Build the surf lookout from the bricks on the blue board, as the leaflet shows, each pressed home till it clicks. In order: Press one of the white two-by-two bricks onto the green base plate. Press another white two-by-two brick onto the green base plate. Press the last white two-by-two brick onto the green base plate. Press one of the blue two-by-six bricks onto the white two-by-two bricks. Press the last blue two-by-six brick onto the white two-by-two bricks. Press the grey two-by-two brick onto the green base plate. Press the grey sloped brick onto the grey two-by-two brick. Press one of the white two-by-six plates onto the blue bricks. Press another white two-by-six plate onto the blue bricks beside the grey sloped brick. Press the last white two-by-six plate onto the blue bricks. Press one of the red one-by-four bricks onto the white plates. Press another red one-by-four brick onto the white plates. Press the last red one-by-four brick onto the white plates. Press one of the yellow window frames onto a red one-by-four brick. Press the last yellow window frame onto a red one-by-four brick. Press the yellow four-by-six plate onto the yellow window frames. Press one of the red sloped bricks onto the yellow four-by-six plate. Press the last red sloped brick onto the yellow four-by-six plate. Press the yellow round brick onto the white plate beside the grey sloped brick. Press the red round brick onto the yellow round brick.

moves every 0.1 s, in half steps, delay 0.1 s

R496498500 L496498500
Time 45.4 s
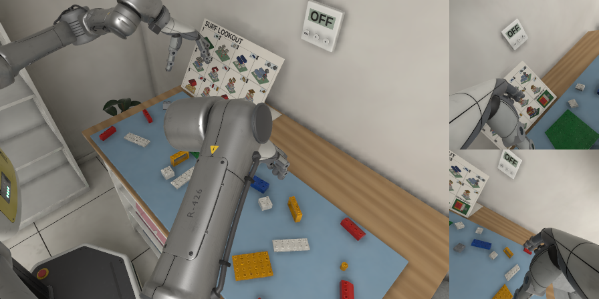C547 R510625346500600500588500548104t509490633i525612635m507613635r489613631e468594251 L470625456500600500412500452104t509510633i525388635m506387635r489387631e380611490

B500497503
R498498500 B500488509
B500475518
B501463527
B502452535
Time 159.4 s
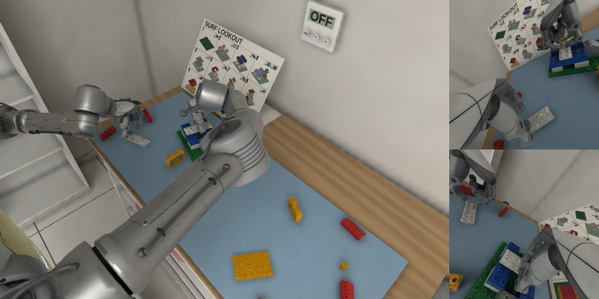C547 R475681446502600500461501592006t517535622i519566623m507548568r489547560e502604344 L419684444500600500457501410011t516469622i518430624m507453580r489456572e321658424

Rt502512496
Rt502514495i502487494
R500500496t502517494i503485493
R500496496t501513496i502488495
R500494496t501504499i501496499
Rt500499500i500500499
Ri500501500
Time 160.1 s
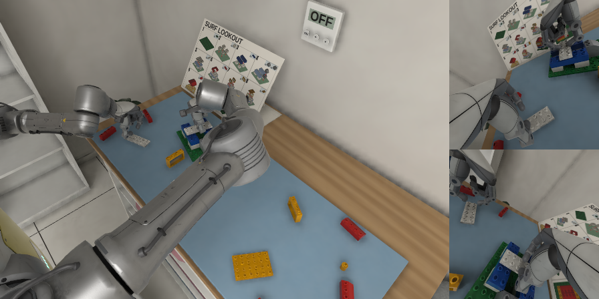C547 R475681446502600500461501592006t517535623i519566623m507548568r489547560e503603344 L419685444500600500457500410011t516469622i518430624m507453580r489456572e321658424

R500496496t500498500
Ri500502500
Rt499498500i499503500m500499505r500498504
Rt500498500m500498507r500497507
Rm500498508r500498508
Rm499500507r500499506
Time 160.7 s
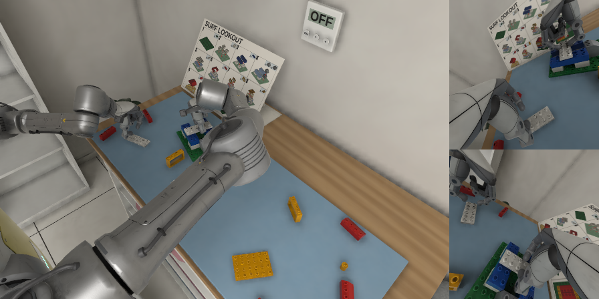C547 R475681446502600500461501592009t517532622i518569623m507546573r489544565e503603344 L419684444500600500457500410011t516469622i518430624m507453580r489456572e321658424

R500496496t500502500i500499501m499501506r500499505
R500488496t500501500
R500480498t501505499i501495499m500501501r500500501
R502484500500496502500t500502500i500498500
R504492500500490504500t500503499i500497499
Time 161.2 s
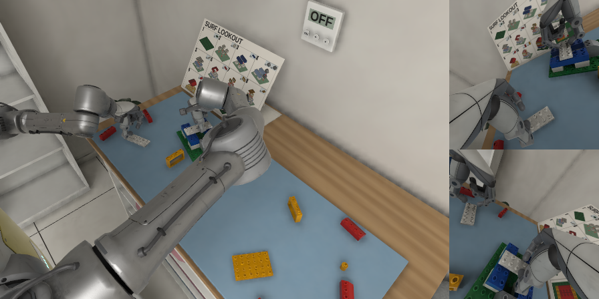C547 R475678446502600500461501592006t517535622i519567624m507547580r489543571e503602343 L419684444500600500457500410011t516469622i518430624m507453580r489456572e321658424

Rt500507498i501492497m500500498r500500498
Rt500501500i500498499m500500501r500500501
Rt500505499i501495498m500500499r500500499
Rt500499501i500501502m500500502r500500501
Rt500499501i500502501
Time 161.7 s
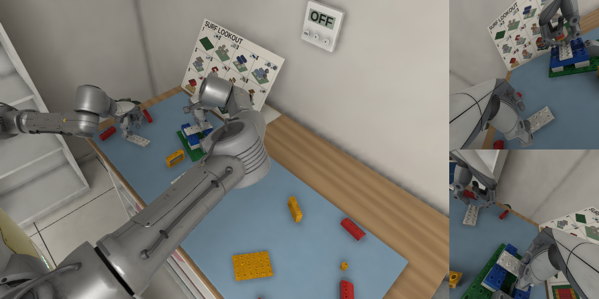C547 R475678446500600499457501590000t518540621i519562622m507547579r489544570e503605343 L419684444500600500457500410011t516469622i518430624m507453580r489456572e321658424

Rt500503500i500498500m500500501r501500500
Rt500500501i500499501r500500501
Rt500502499i500498499
Rt500507498i501493497m500500497r500500498
Rt500501500i500499500m500500501r500500501
R500506496t500502501i500498501r500500501
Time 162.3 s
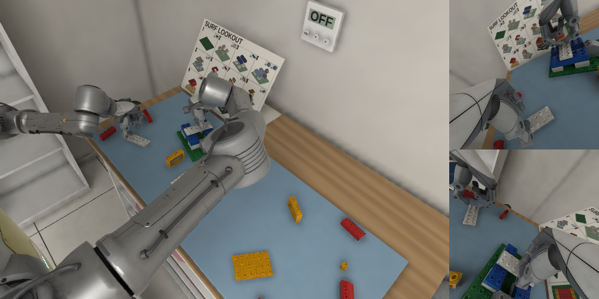C547 R475678446500600499457501590000t519544621i520559622m507547578r489543570e503605343 L419684444500600500457500410011t516469622i518430624m507453580r489456572e321658424

R500516496t500502501i500498502r500500501
R500526496
R498530498t500500501i500498500
R498536496500498500500t500505498i500496498m500500499r500500499
R500542496500498500500t501511496i502491495m500500497r500500497
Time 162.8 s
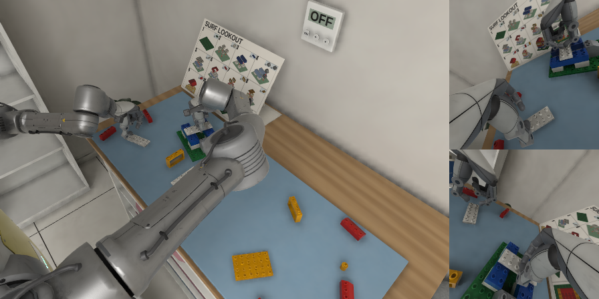C547 R475681447500600500457500590000t519544622i520557623m507547580r489543571e503608344 L418684443500600500457501410011t516469622i518430624m507453580r489456572e321658424

R500540496t502517493i503486492m500500496r500500497
Rt502516495r500500497
Rt501516495m500500497r500500497
Rt501516496m500500497r500500497
Rt501515496i502488494m500500497r500500497 L502502500
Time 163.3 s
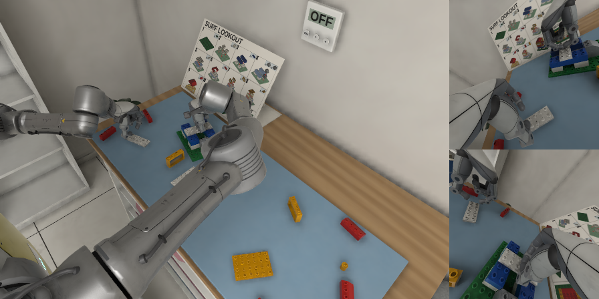C547 R476682447500600501457499590000t519545619i520555621m507547576r489544567e502609344 L419684443500600500457501410011t516469622i518430624m507453580r489456572e322658424

Rt501514497i502489496m500500497r500501497 L500520500498500502500
Rt501513497i502490496m500500497r500501497 L500540500
Rt501512498m500500497r500501497 L500544502
Rt501511498i500491497m500500497r500501498 L502536502
Rt501510498i496494498m500501497r500501498 L500520500
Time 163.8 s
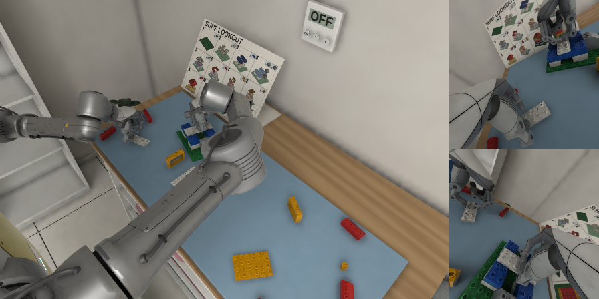C547 R476682447500600501457499590000t519546619i526554620m507547571r489545562e502609344 L419691444500600499457499410011t516469622i518430624m507453580r489456572e321661422

Rt501510499r500501499
Rt501510499i499493498m500501499r500501499 L500500500
Rt500510499m500501499 Lt500498500i500501500
Rt501510498 Lt501495500i500505500
Rt501510498
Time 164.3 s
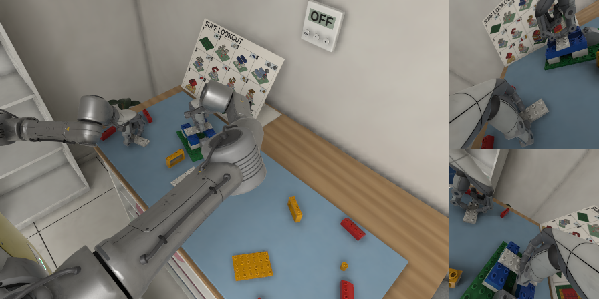C547 R475682447499600501457499590000t519545619i522555620m507549568r489546560e502610344 L418693443500600500457500410009t517467622i518431624m507453580r489456572e320662421

Rt501510499 Lt501495500i501505500
Rt501510499 Lt500497499i500503499
Rt501510499 Lt500493497i501507496m500500498r500500497
Rt501510499 Lt501488495i502511494m500500496
Rt501510499 Lt501488496i502512495r500500497
R500532494t501510498 Lt501491498i502508497m500500497r500500497
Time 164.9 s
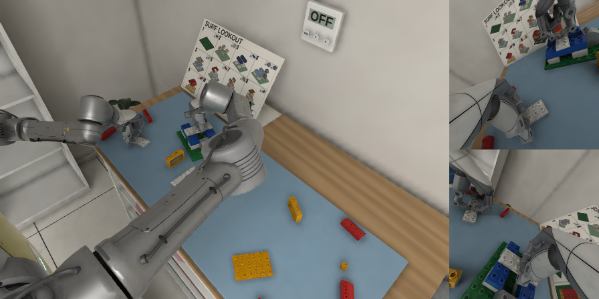C547 R475682447499600501457499590000t519545619i522554620m507549567r489546560e502610344 L418693443500600500457500410005t517465622i518434623m507453577r489456569e320662422

R500512494t500506499i499496500m500499503r500499502 Lt501494499i501505499m500500497r500500497
R500490494t499499501i498503502m500498508r500499506 L502500500i501505498m500500497r500500497
R501474492t499494503i498508504m500499508r500500508 L502492500t501493498i501506498m500500497r500500497
R499464486500498498500t499494502r500500507 L500482498500502500500t501492497i501507497m500500497r500499497
R493470461500494498500i499505501m500500502r500499505 L504472494502506500500t501493497i501506497m500500497r500499497
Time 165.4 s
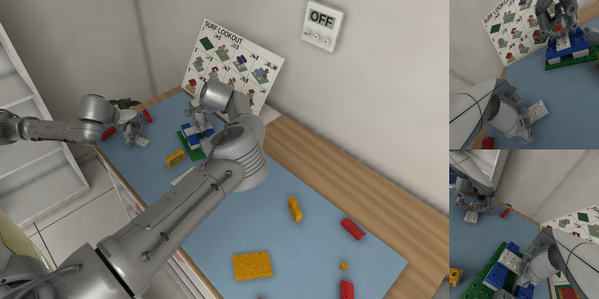C547 R476679446500600500456500590000t518542621i519560623m507547575r489546567e504605343 L419693444500600499457499410005t517465623i519434624m507453572r489456564e320661422

R487484433500488500500m500500502r500498503 L511470493502512500500t501494498i501505498m500500497
R485496407500484502500m500500502 L523476494500522500500m500499498r500499498e505476516
R484506393500480502500m500500502r500499501 L530482496500532500500
R480512384500480500500m500500502 L534486496500536500500i501506497m500499499r500499499
R478516384498478500500m500500502 L536486495500538500500t501493498i501507497
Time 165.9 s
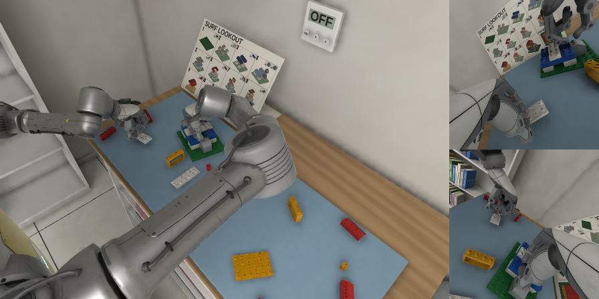C547 R472678426500600501446499584001t518538622i519564624m507547578r489543571e517597329 L423687443499600500441499419005t517464622i519434624m507452569r489454561e322655426

R480520390498480502500 L536484495500540498500t501492497i501508496
R483526401498482502500t500497500i500502500 L536486497498540498500t501490497i501509496
R486524423498486502500t499494500i499505500 L536486497498540498500t501489496i501511495
R490518447498488502500t499494500i499506500 L538486495500540498500t501488496i502512495
R494510471 L536486495500540498500t501488496
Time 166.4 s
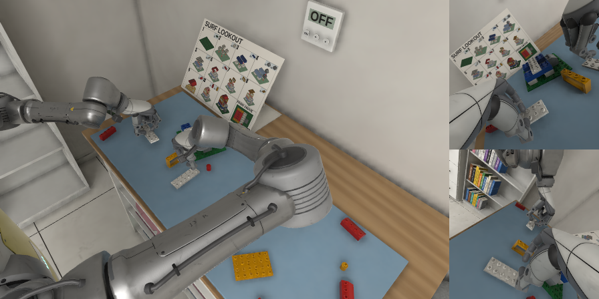C547 R467683402500600501434499575006t517534622i518567624m507547580r489543571e524596317 L433683443499600500416499445005t517465623i518434624m507452568r489454561e325650430

L538484495500540500500t501488496
L536484497500540500500t501488495
L536484495500540498500
L536484495498540498500
L538484495498540498500
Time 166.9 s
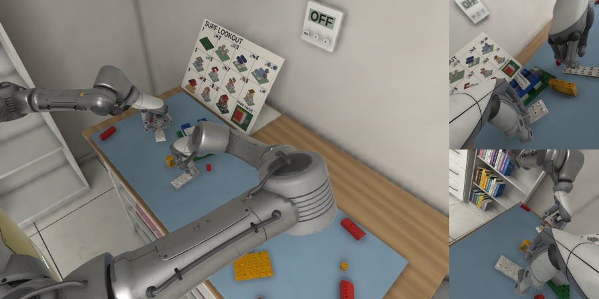C547 R467684400500600500432500573010t517532622i518570624m507547580r489543571e525597316 L443680442499600500402499478005t517464622i518434624m507452568r489454561e332644435

L538486495500540500500
L536486495500540500500
L536484495500540498500
L536484495500540498500
L538486495500540500500
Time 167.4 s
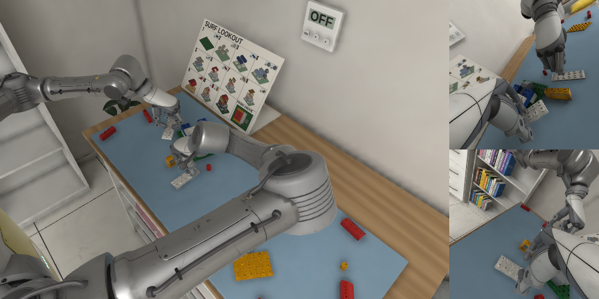C547 R467684400500600500432500573010t517532622i518570624m507547580r489543571e525597316 L453677441500600500401500515005t517464622i518434624m507452568r489454561e343639438

L538488497500538500500
L538492495500538500500
L536494495500540500500
L536496495500540500500
L536496495500540500500
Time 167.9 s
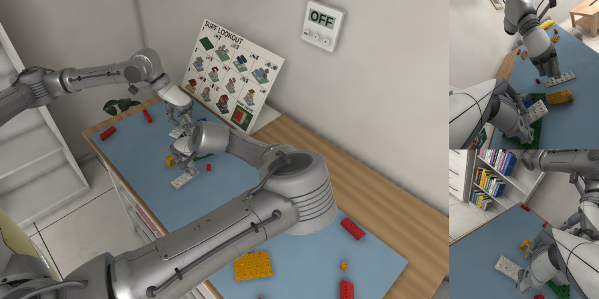C547 R467684400500600500432500573010t517532622i518570624m507547580r489543571e525597316 L463675440500600500413500549005t517464622i518434624m507452568r489454561e359636439

L536498495500538500500
L536498495500538500500
L536498495500540500500
L536498495500540500500
L536500495500536500500
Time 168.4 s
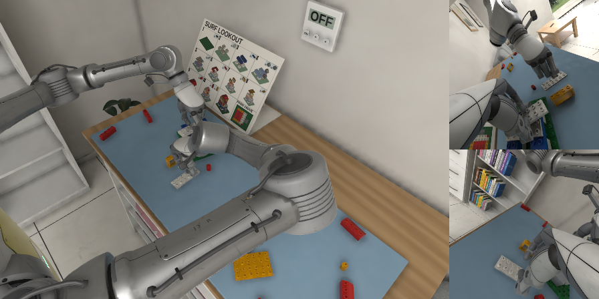C547 R467684400500600500432500573010t517532622i518570624m507547580r489543571e525597316 L472675440500600499435501576005t517464622i518434624m507452568r489454561e377633437

L531504494502532500500
L520514495502524500500
L510520497502514500500
L504514496t501489497i502512494
Lt501492498i502509496m500499499r499499499
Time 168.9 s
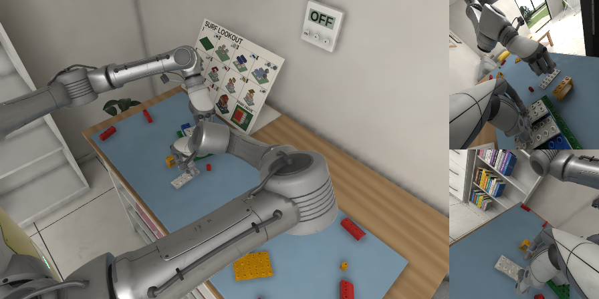C547 R467684400500600500432500573010t517532622i518570624m507547580r489543571e525597316 L478679439500600500453500588005t517464622i518434624m507452568r489454561e388633434

Lt501495499i501506497
hold
Lm500501501r500500501
hold
hold
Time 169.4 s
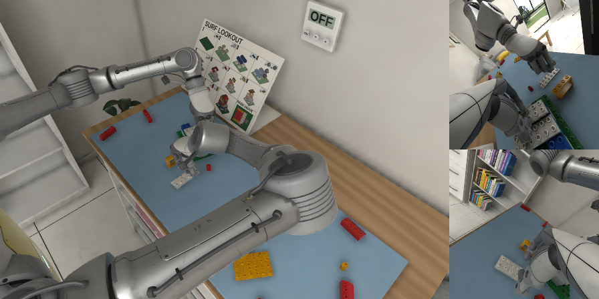C547 R467684400500600500432500573010t517532622i518570624m507547580r489543571e525597316 L478679439500600500453500588005t517465623i518434624m507452568r489453561e388633434

R498500500
L498498498
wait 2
L498504498498500496500
L496510500498500494500
L496512500498500494500
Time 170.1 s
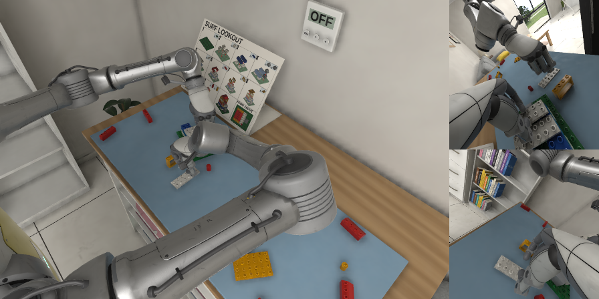C547 R467684400500600500432500573010t517532622i518570624m507547580r489543571e525597317 L478680439501600499453501588005t517465623i518434624m507452568r489453561e387634434

L498508498
L500502498
L500502500t501494498i501507497
L498500500t501492497i501508496
L496500498t501494498i501507497m500499499r500500499
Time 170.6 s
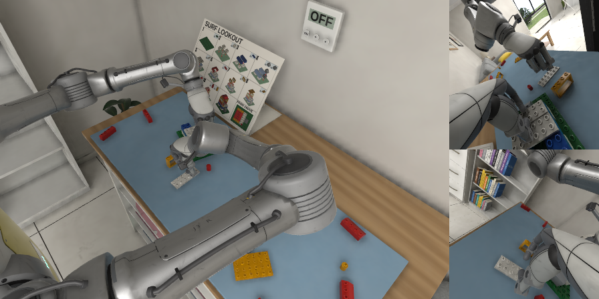C547 R467684400500600500432500573010t517532622i518570624m507547580r489543571e525597317 L478681439503600499453503588005t517465623i518434624m507452568r489453561e387635434

Lt501495498i501505497
L496500494t501494498i501506497
L498500494t501493498i501507497
L500500494t501492498i501508497
L502500498t501490497i502509496
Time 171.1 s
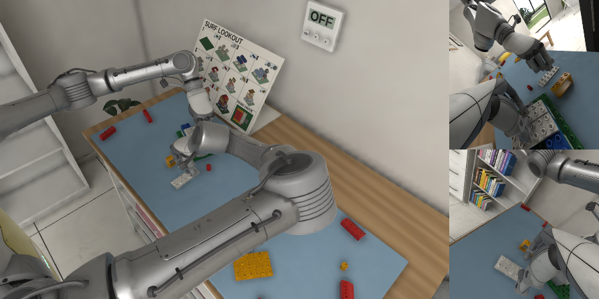C547 R467684400500600500432500573010t517532622i518570624m507547580r489543571e525597317 L478681439503600499453503588006t517465622i518434623m507451567r489453560e386635434

L502500500t501489496i502510495
L500504500t501488496i502512495
L498508498t501488496
Lt501488496
L498508498t501488496
hold
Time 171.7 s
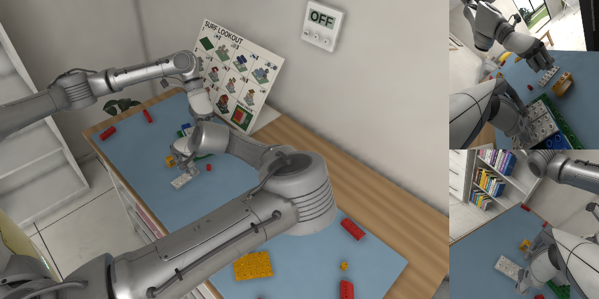C547 R467684400500600500432500573010t517532622i518570624m507547580r489543571e525597317 L478681439503600499453503588006t517465622i518434623m507451567r489453560e387635434

hold
L498502500t502483494i503516492
L498498500t501487495i502512494
Lt501496499i501504499
L498498498t500501500i500499500
hold
Lt500502500
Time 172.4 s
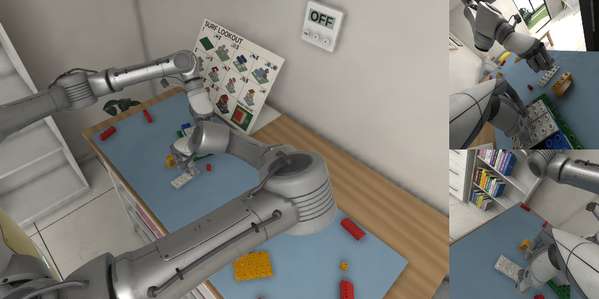C547 R467684400500600500432500573010t517532622i518570624m507547580r489543571e525597317 L478681439503600499453503588007t517466622i518433623m507451567r489453560e387635434

Li500498500
Lt500503500i500497500
Lm500501503r500501502
Lm500502507r500502506
Lm500502508r501503507
L498496498t501498500i500501500m500501510r501502509
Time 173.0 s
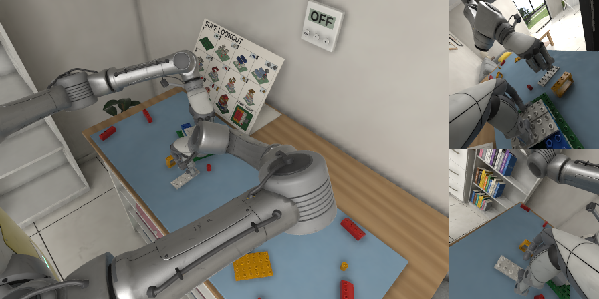C547 R467684400500600500432500573010t517532622i518570624m507547580r489543571e525597317 L478681439503600499453503588010t517468622i518430623m507453574r489456565e387635434

L498488498t500498500i500502500
L500480498t500495499i500504499m500499503r500500503
L502484496502504504500t500499500i500501500m500499501r500500501
L504492496502508506500
L504498496502508504500t501494498i501506498m500500499r500500499
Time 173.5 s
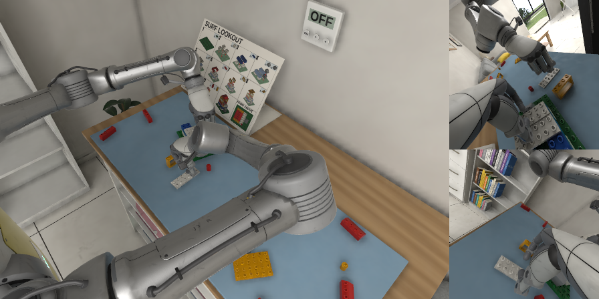C547 R467684400500600500432500573010t517532622i518570624m507547580r489543571e525597317 L479679439501600499455501590007t517465622i518432623m507453580r490457571e389633433

L502498498502504502500t500499500i500501500m499500500r499500500
L498498498t500498500i500501500m499500500
Lt500495499i500505499m500500498r500500498
Lt500499501i500502501m500500501r501500500
Lt500500501i500500501m500500501
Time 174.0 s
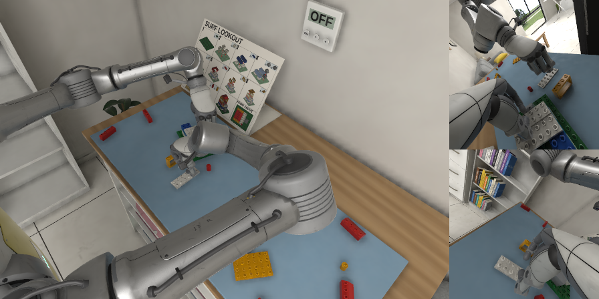C547 R467684400500600500432500573010t517532622i518570624m507547580r489543571e525597317 L479678439500600500457500590000t518460621i519437623m507453578r489457570e390632433

Lt500495499i501505498m500500499r500500499
Lt500499500i500501500m500500501r500500501
L498506498t501496501i500504501
L498516498t501497501i500502502
L498526498t500496500i500505500
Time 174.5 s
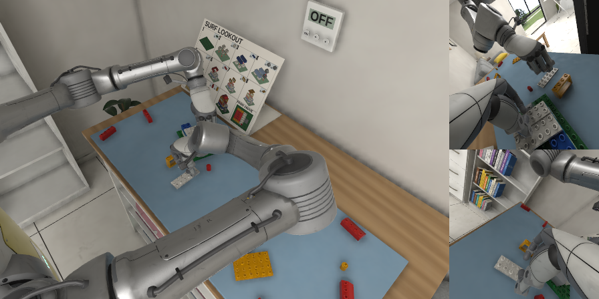C547 R467684400500600500432500573010t517532622i518570624m507547580r489543571e525597317 L479680439500600500457500590000t518457623i519440624m507454580r490457571e390633433

L498528498t500499500
L498536500t501494498i501504498m500499499r500500499
L498544500t501488495i502510495m500500497r500500497e509516491
L498540500t502483493i503514492m500500496e505512492
Lt501484495r500500497e506512494
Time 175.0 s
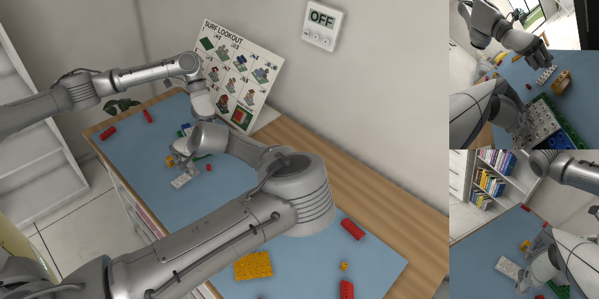C547 R467684400500600500432500573010t517532622i518570624m507547580r489543571e525597317 L479682439501600501457500590000t519454619i520444620m507453578r490457569e391634432

Lt501485496i502513495m500500497r500500497
Lt501485496m500500497r500500497
R502502502 Lt501486496i502512495m500500497r500500497
R500520502 Lt501488497i501511496m500500497r500500497
R498538502 Lt501488498i501510497m500500497r500499497
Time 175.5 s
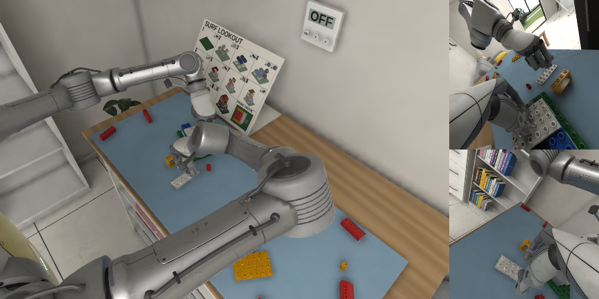C547 R467685400500600500432500573010t517532622i518570624m507547580r489543571e525599317 L479682439501600501457500590000t519454619i521444620m507453573r490456564e391634432

R500544500 Lt501489498m500500497r500499497
R502538500 Lt501489498i501509497m500500497
R502522500500500498500 Lt500490498m500499497r499499498
Lt500490499i500509498
Lt501490499i501508498m500498499r500498499
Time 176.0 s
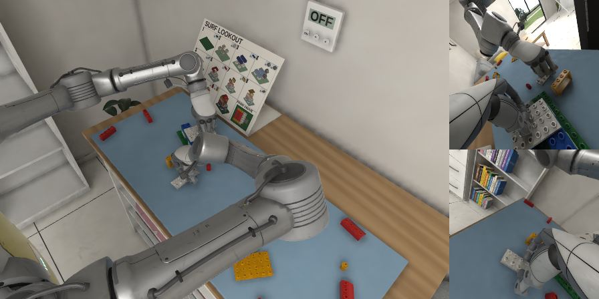C547 R467693400500600500432500573010t517532622i518570624m507547580r489543571e524603318 L479682439501600501457500590000t519454619i520444620m507452568r489455561e391634432

Rt500501500i500498500 Lt500490499
R500500502t501504500i501495500 Lt500490499r500499500
Lt501491499
Rt501504500i501495500 Lt500491499
Rt500504500i500495500 Lt500491499
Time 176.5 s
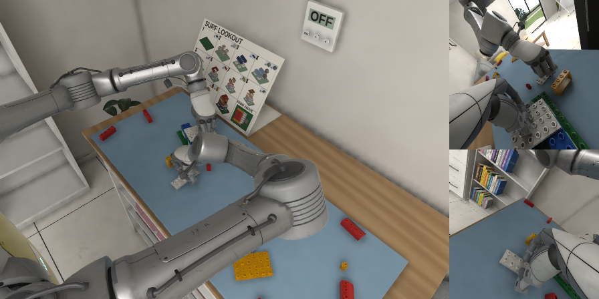C547 R467693400501600500432500573005t517535622i519566624m507547580r489543571e524603319 L479682439501600501457500590000t519453619i521444620m507451568r489453560e391634432

Rt500503499i500497498 Lt500491499
Rt500507497i501493496m500500498r500500497 Lt500491499
Rt501510496i502490494m500500496 Lt500491499
Rt500506498i501494497r500500497 L496534498t500491498
Rt500505499i501495498m500500497r500500497 L496514500t500495499i500505499m500501503r500501502
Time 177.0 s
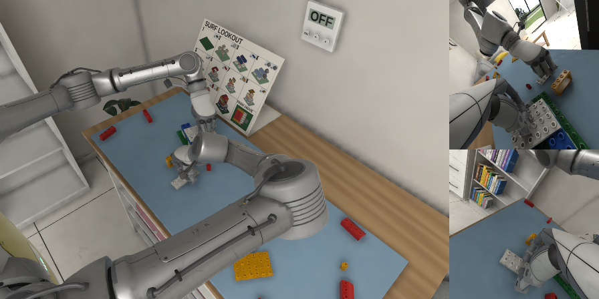C547 R467693400500600500432500573005t517535622i518566624m507547576r489543568e524603319 L479682439501600501457500590000t519454619i521444620m507451568r489453560e391634432

Rm500500497r500500497 L496492500t499502502i499498502m500502508r500501506
Rm500500497r500500497 L496472500t498508503i498494503m500501507r500503510
Rt500506498i501494497m500500497r500501497 L492456499500498500500i499494502
Rt500508497i501493497m500500497r500501497 L468450502500492500500i499496501m500500502r500501505
R498498496t501509497i502492496m500500497r500501497 L441456508500484500500m500500502
